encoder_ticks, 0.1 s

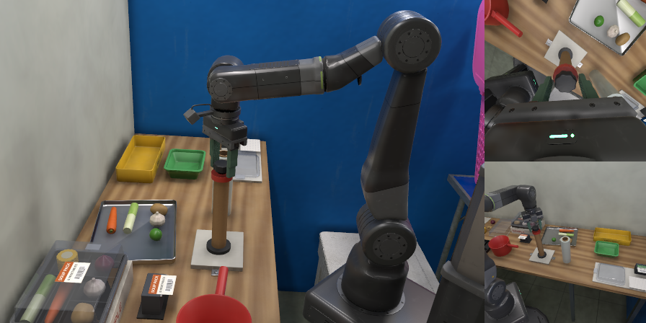R joints -41 13 88 0 79 136, 397 205 253, 0 0 -100, 100 -8 0, 53. Torso joints 381. Base. Camera -309 865 762, 62 -64 -45, -69 -72 6
1584,2191,3050,2049,2952,3591,53,381,0,0,2048

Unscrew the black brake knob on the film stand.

1585,2190,3050,2049,2953,3898,13,381,0,0,2048
